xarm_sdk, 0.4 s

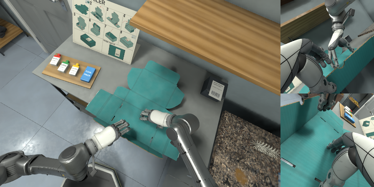R 632 -230 19, 2 2 -100, 19 98 2, 104, tips 9 -10 133, 25 113 135, 6 112 135, -11 113 132. L 534 -102 77, 51 -36 -78, -65 44 -62, 49, tips 12 -13 135, 25 -78 135, 6 -78 135, -11 -80 131. Base. Camera 452 -132 738, 41 2 -91, 31 -94 12
right.set_servo_cartesian([632.3, -229.9, 18.8, 178.8, 0.9, 169.1])
right.set_gripper_position(850)
right.move_thumb(8.7, -10.1, 133.0)
right.move_index(25.3, 112.9, 134.7)
right.move_middle(5.7, 111.9, 135.4)
right.move_ring(-11.3, 113.2, 131.6)
left.set_servo_cartesian([534.0, -102.4, 76.7, -141.6, -0.5, -124.8])
left.set_gripper_position(404)
left.move_thumb(12.4, -13.0, 134.7)
left.move_index(25.3, -78.4, 135.1)
left.move_middle(6.5, -78.5, 135.2)
left.move_ring(-11.3, -79.5, 131.4)
base.move(0.0, 0.0, 0.0)

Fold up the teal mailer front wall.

right.set_servo_cartesian([631.1, -231.2, 4.3, 181.8, -0.1, 169.2])
right.move_thumb(9.1, -10.1, 133.1)
right.move_index(25.3, 112.7, 134.8)
right.move_middle(4.6, 118.1, 136.4)
right.move_ring(-11.3, 113.5, 130.8)
left.set_servo_cartesian([575.8, -111.4, 63.6, -154.8, -0.3, -117.4])
left.set_gripper_position(237)
left.move_thumb(15.8, -33.8, 132.9)
left.move_ring(-11.3, -78.8, 131.4)
base.move(0.1, 0.0, 0.0)
